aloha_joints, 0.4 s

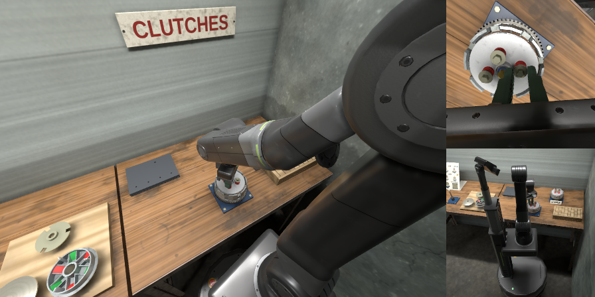R joints -91 13 113 0 53 153, 118 310 965, 0 0 -100, -88 -48 0, 19. Torso joints 432. Base. Head 50 45. Camera -118 64 1476, 46 54 -71, 77 -64 0
[-1.592, 0.227, 1.981, 0.000, 0.932, 2.662, 0.17, 0.432, 0.000, 0.000, 0.000, 0.873, 0.784]

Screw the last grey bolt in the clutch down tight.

[-1.592, 0.214, 1.970, -0.001, 0.958, 2.601, 0.22, 0.432, 0.000, 0.000, 0.000, 0.873, 0.783]
